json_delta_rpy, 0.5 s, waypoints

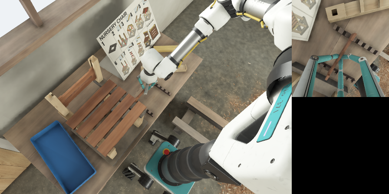R 396 -204 13, 2 1 -100, -100 -1 -2, 2, tips 0 -11 199, 3 4 199, -5 4 198. Base. Camera 176 205 966, 18 -36 -92, -79 -60 8

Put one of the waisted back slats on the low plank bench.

{"arm": {"position": {"x": -0.3, "y": 0.5, "z": -10.6}, "rotation": {"roll": 0.0, "pitch": -0.1, "yaw": 0.0}, "grip": 0.10, "thumb": {"thumb_x": 0.0, "thumb_y": 20.0, "thumb_z": -7.6}, "index": {"index_x": -20.0, "index_y": -16.0, "index_z": -12.0}, "middle": {"middle_x": 19.5, "middle_y": -12.0, "middle_z": -9.9}}, "base": {"forward": 0.4, "left": 0.3, "turn_left": 0.0}}
